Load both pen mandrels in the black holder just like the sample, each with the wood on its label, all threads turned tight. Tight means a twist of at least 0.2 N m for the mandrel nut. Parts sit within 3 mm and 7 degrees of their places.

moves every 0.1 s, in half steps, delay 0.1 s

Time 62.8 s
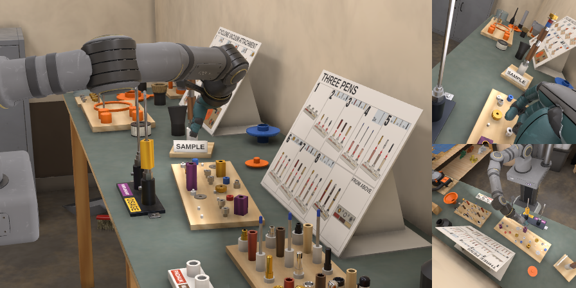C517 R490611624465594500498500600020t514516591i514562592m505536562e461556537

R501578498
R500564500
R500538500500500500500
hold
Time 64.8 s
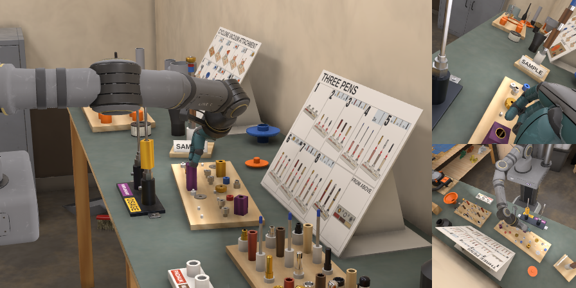C517 R489629630464593498494500600020t514516591i514562592m505536562e461567547

R500518500
hold
hold
Rt500503500i500497500
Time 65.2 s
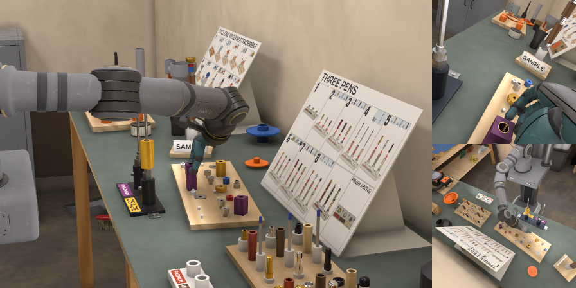C517 R489632630464593498494500600020t514516591i514562592m505536562e460570548

Rt501505500i501495500
Ri501495500
Rt500503500i500495500
Rt500502500i500495500
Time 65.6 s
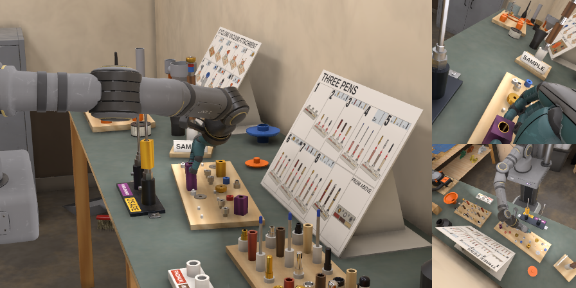C517 R489632630465593498494500600014t514521591i514558592m505536562e460570548

R500500500i501495500
Rt500502500i501495500
Rt500499500i500499500
Rt500501499i500498499
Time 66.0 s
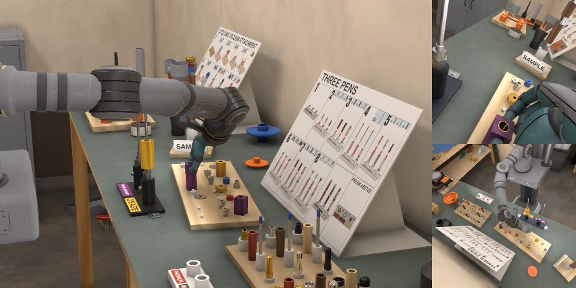C517 R489632630465594498494500600010t514522591i515553592m505536562e460570548

Rt500502498m500500497
Rt500504499i500497499
hold
Rm500500497
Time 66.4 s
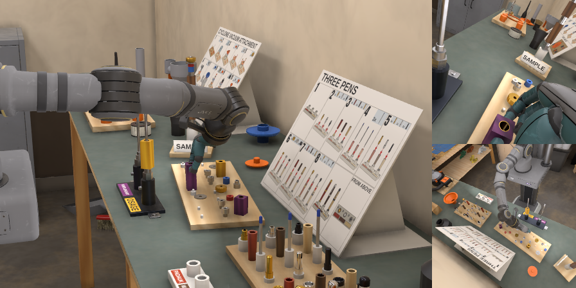C517 R489632630465593498494500600009t514523590i515553592m505536559e460571548

Ri501496498
hold
hold
hold
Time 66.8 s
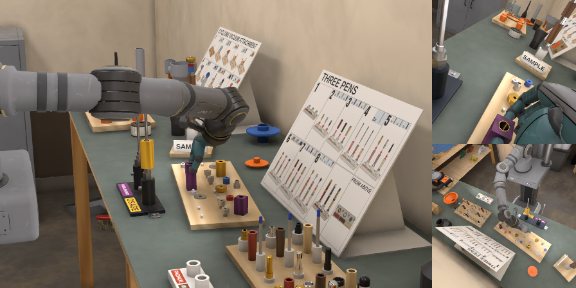C517 R489632630465594498494500600009t514523591i515553592m505537557e460571548

R501472498
R498444499m500501499
R496414499500504500500
R490404500500510500500
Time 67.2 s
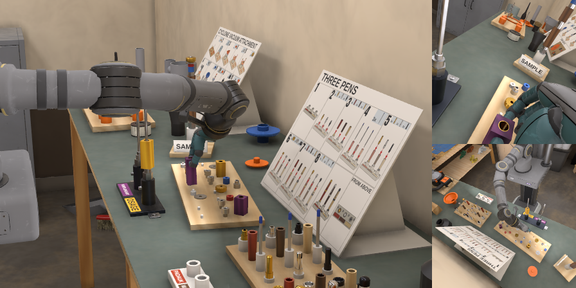C517 R489627630465594498494500600009t514523591i515553592m505537556e460569547

R488414499500522500500
R486432500500534500500
R483450500500542500500
R483456500500546500500e488438447
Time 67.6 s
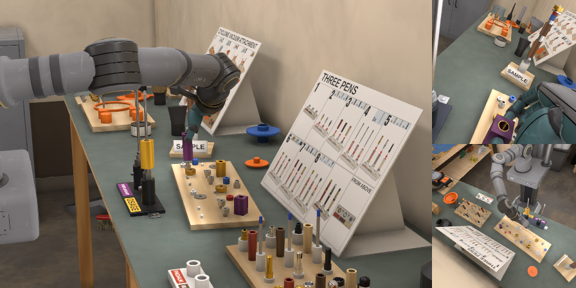C517 R487613631465594504511500599009t514523591i515553592m505538556e460555539

R480460501502548501500
R480460501502548501500
R477460501502548501500
R477460501500548500500
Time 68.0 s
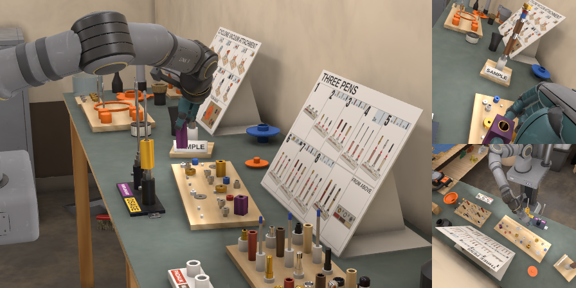C517 R484607631467594512534500594009t514523591i515553592m505538556e458547533

R477460501500548500500
R477460501500548500500
R477460501500548500500
R477460501500548500500
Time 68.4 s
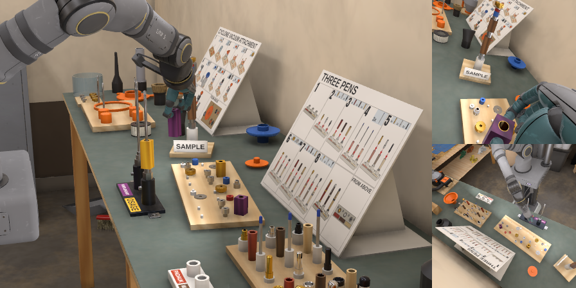C517 R481601632472594521559500581009t514523591i515553592m505538556e451531533

R479460502500548500500
R479460502499548502500
R478460504500548500500
R478458504500548500500
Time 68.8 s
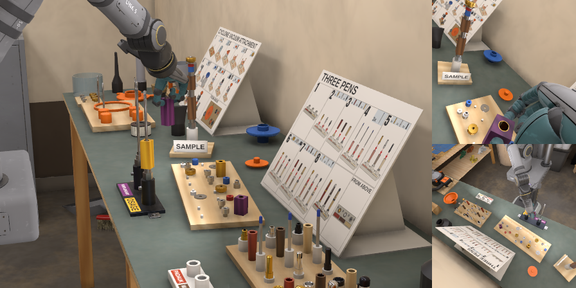C517 R477595632478594527579500562009t514523591i515553592m505538556e437515540

R476458503500548500500
R477456501500548500500
R479456502500548500500
R479456502500548500500
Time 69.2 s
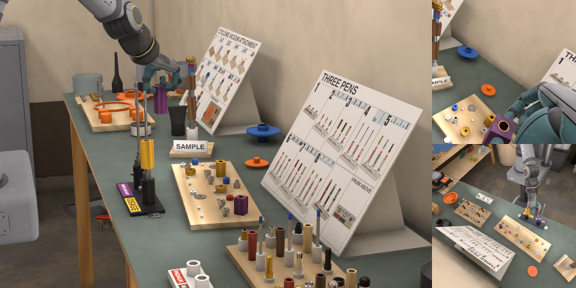C517 R473587633487594533594501535009t514523591i515553592m505538556e416506550

R480456503500548500500
R480458503500550500500
R480458503501550498500
R478460504501550498500
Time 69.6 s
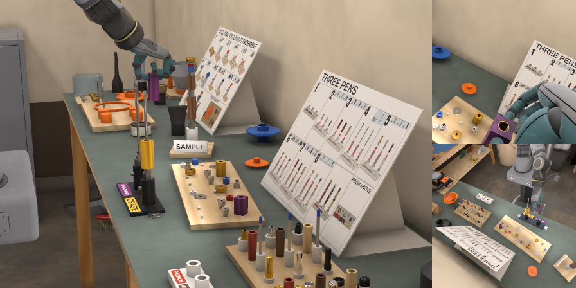C517 R470580634497594535600501507009t514523591i515553592m505538556e409504552

R478458504501548498500
R478460504500548500500
R478460504500546500500
R479464502499544502500t501502499i500497499
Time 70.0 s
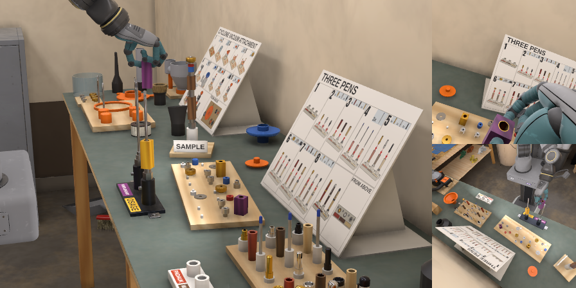C517 R467574635506593535599500483009t514523591i515553592m505538556e408504553

R486474502500530500500
hold
hold
hold
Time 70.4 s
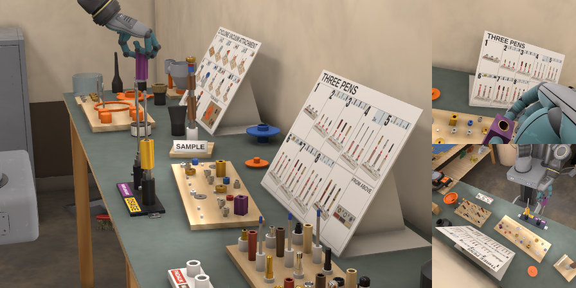C517 R464570635512593534594500467009t515523591i515553592m505538556e407505555

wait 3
R502500497
hold
hold
R504500498
hold
hold
R493500500501502498500
R483500503502502497500
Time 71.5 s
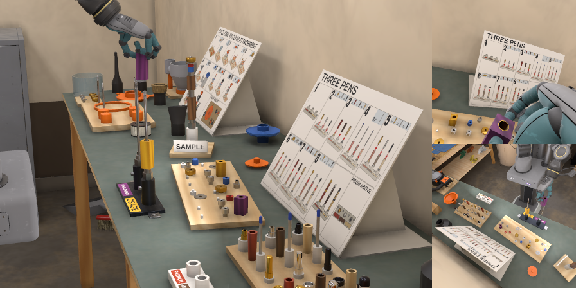C517 R465571635512593534594500467009t515523591i515553592m505538556e408505555

R479500505
R481500506502500497500
R490504503
R494508501
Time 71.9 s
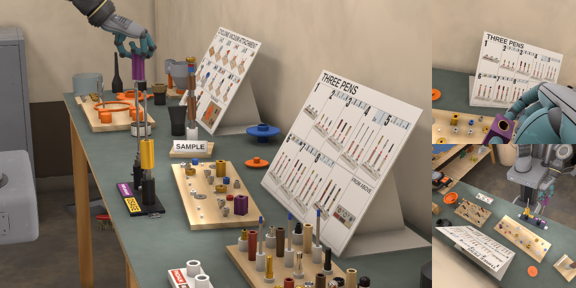C517 R462571636514593535594499466009t515523591i515553592m505538556e407504555

R498512499
R501512498
hold
R502504497
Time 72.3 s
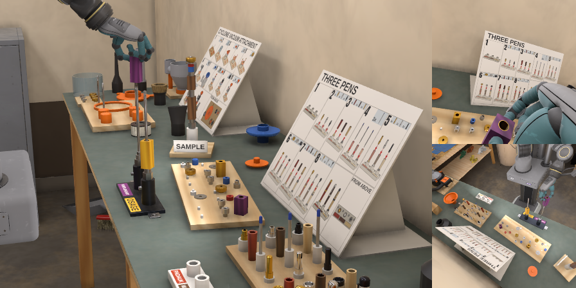C517 R461573636514593535594498466009t515523591i515553592m505538556e407505556

hold
R501500498
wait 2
R501516498
R501536498
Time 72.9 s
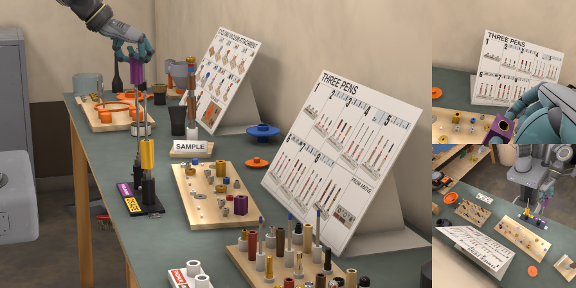C517 R461573636514593535594498466009t515523591i515553592m505538556e407505556

R501564498
R501582498t499502499i501496499
R502594497
R502600497
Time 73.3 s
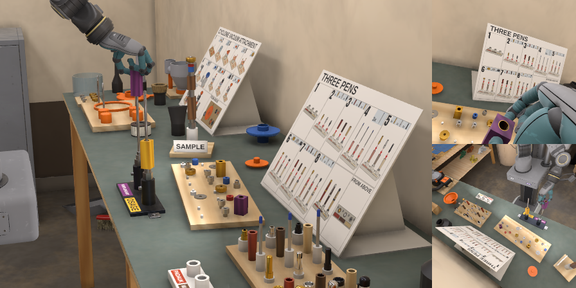C517 R461584636514593535594498466009t515523591i515553592m505538556e409507560

R501600498
R501600498e529530542
R500592497
R500580497
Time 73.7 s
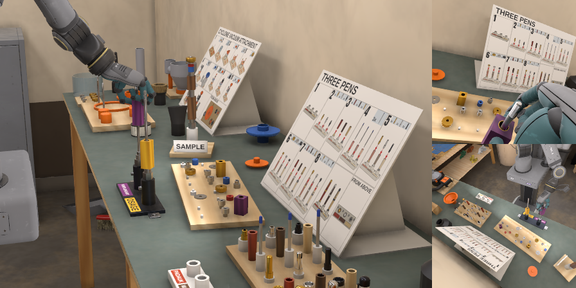C517 R461598636514593535594498466009t515523591i515553592m505538556e412510565

R501560498
R502544497
R504528498
R503516495
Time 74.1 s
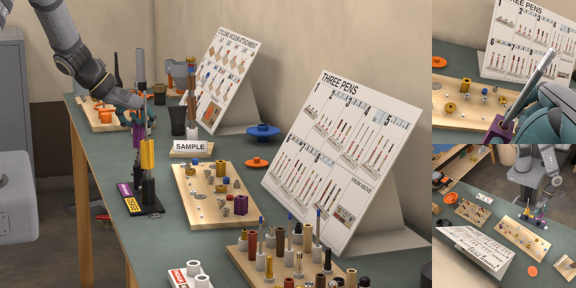C517 R461610636514593535594498466009t515523591i515553592m505538556e416514571

R501506498
R497502500
R498502499
R501502498
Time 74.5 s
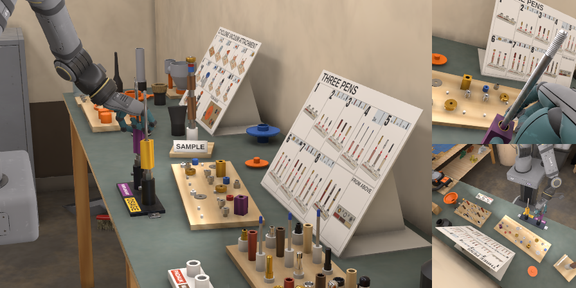C517 R461612636514593535594498466009t515523591i515553592m505538556e416515572

R504504498
R504504498
hold
hold
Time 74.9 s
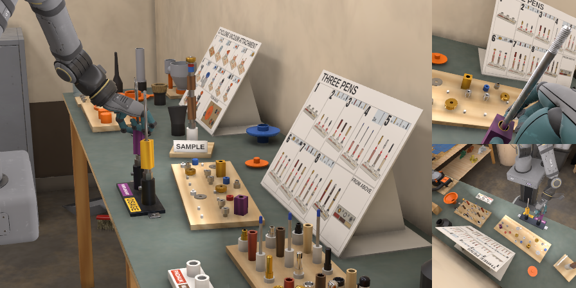C517 R461613636514593535594498466009t515523591i515553592m505538556e416516572

hold
R500502497
R501504498i500497498
Rt500501500i500499500
R501502498t500499500i500501500
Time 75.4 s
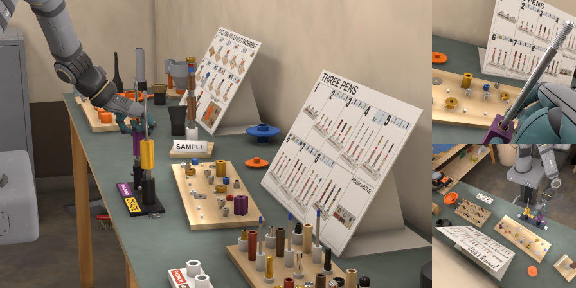C517 R461614636514593535594498466009t515523591i515553592m505538556e416516573

Rt500498500i500501500
Rt500497500i500502500
Rt500497500i500503500
R501500498t499494500i499507499m500500501
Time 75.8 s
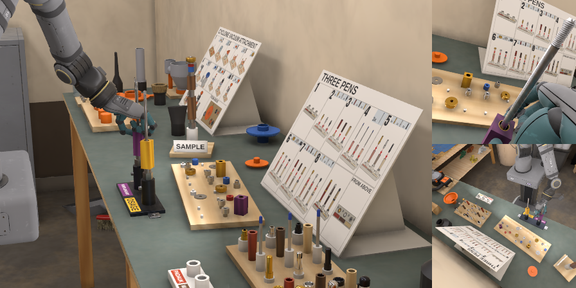C517 R461614636514593535594498466013t515521591i515555592m505538556e416516573

Rt499496499i499507499m500499503
Rm500499504
Rm500500504
Rm500500503
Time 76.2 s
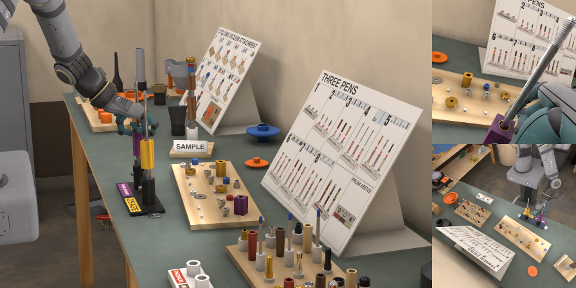C517 R461614636514593535594498466020t514516590i514562592m505537559e416516573

R501498498m500500502
R501492498i500499500
R501472498m500500501
R501444498
R501412498
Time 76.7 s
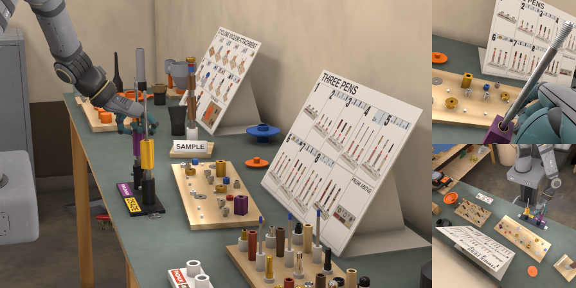C517 R461612636514593535594498466020t514516590i514562592m505537562e416514571

R501388498
R501374498
R505368496500498500500t500502501i500498500
R515374486500494500500t500502500
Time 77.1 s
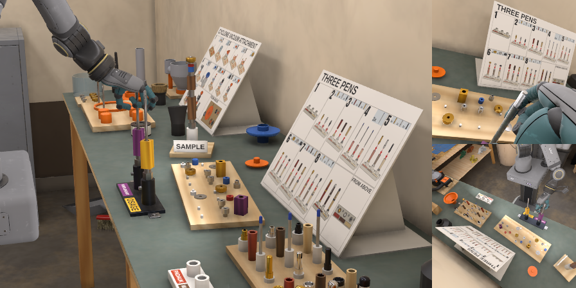C517 R461594636514593535594498466020t514516590i514561592m505537562e411508562

R531386470500488500500t500503500i500497499m500500498
R557420447499476502500t500500499i500499500m500500501
R581458427497466500500t500502500i500497500m500500499
R595492415497458500500t500501500i500500501m500500501
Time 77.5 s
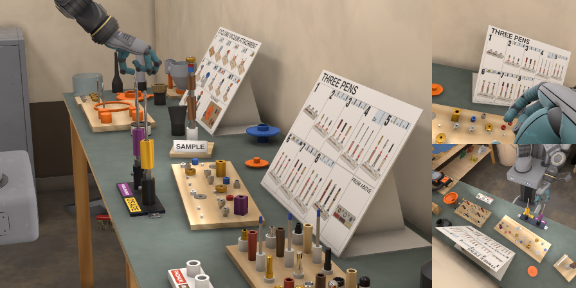C517 R467577631511593536597499475017t514518590i514559591m505537562e406503551

R600516411497454500500i500499499
R593538417497452500500i500501500
R587562422498452499500i500501500
R575584433498452499500
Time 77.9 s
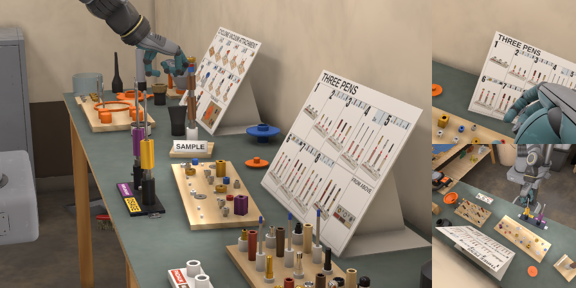C517 R480579619502593536600499497015t514520590i514558591m505537562e407503547

R567600440498452499500
R559610448497452498500
R551614455498452499500
R546616459498452499500
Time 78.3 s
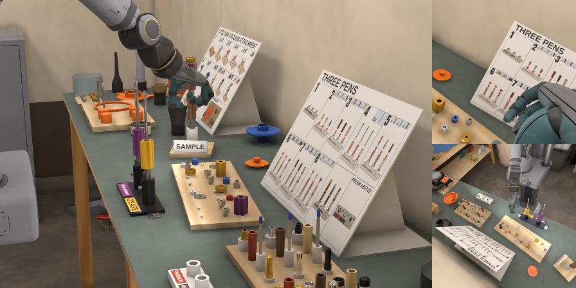C517 R491594609492594533597499524015t514520590i514559591m505537562e421506544

R544614462500452500500
R544616462500454500500
R544614462500454500500
R540608465498458499500e580652407
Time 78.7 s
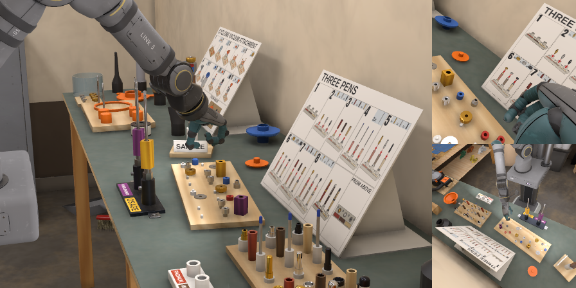C517 R499614602484594529587500550015t514520590i514559591m505537562e443521529

R535594468498462499500e556644424
R527576475498470499500
R520558482500478500500
R513536489500486500500
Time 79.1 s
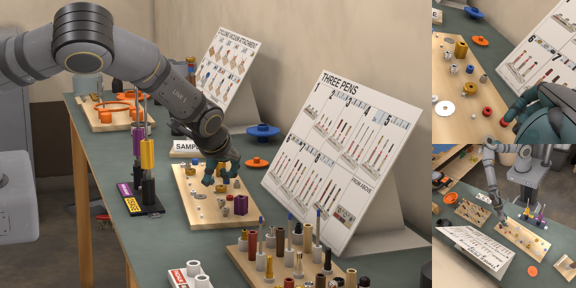C517 R505630597478595524573500568015t514520590i514559591m505537562e454545515

hold
hold
hold
hold
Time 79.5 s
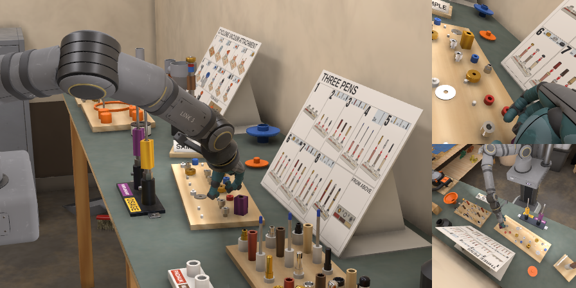C517 R506635595476595522569500572015t514520590i514559591m505537562e456552513

hold
hold
R496498502
hold
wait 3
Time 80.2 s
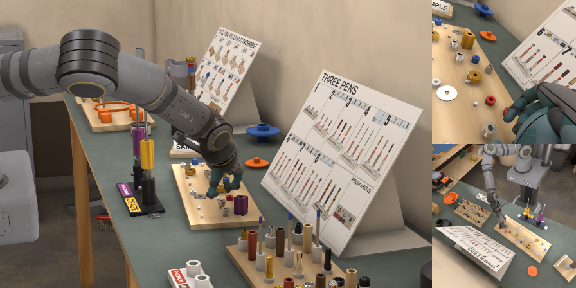C517 R506635596477595522569500572015t514520590i514559591m505537562e456552514

R502508511
R503516524
R502528528
R501532523
R501530513
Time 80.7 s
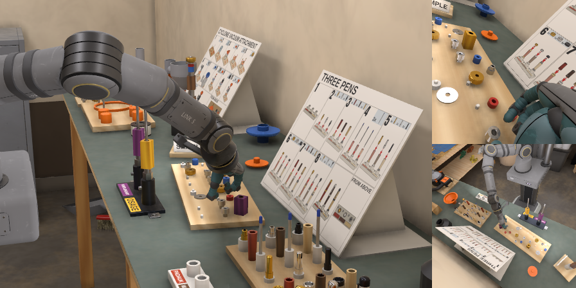C517 R506637599476595522569500572015t514520590i514559591m505537562e457553516

R499524504
R502514501
hold
R500502500
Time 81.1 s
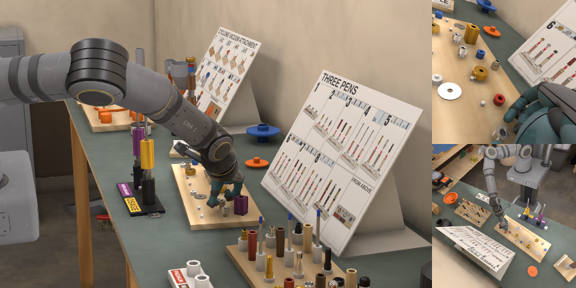C517 R506641600476595522569500572015t514520590i514559591m505537562e458556518

Rt500502500i500497500
Rt501504500i501495500
hold
Rt501504500i501495500
